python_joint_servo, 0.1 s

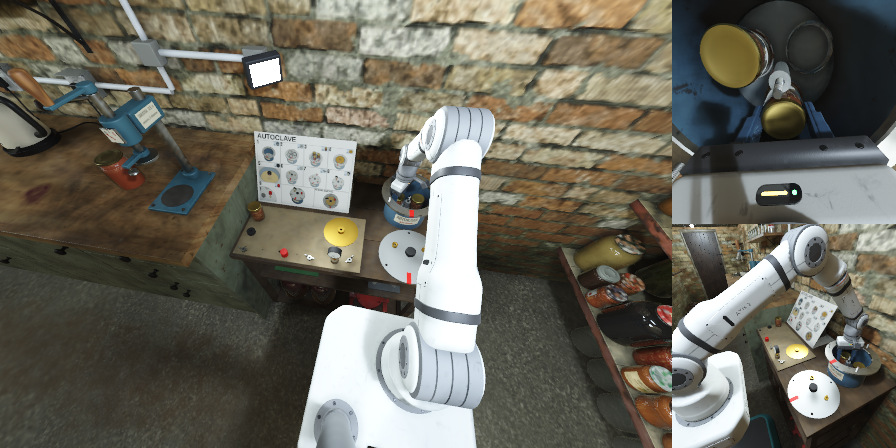R joints -4 54 84 0 42 -58, 679 40 69, 0 0 -100, -88 47 0, 54. Torso joints 478. Camera -5 165 789, 57 12 -82, 21 -98 0
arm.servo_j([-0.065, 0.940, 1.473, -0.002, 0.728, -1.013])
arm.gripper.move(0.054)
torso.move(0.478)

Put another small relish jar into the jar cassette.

arm.servo_j([-0.065, 0.938, 1.473, -0.002, 0.730, -1.013])
arm.gripper.move(0.072)
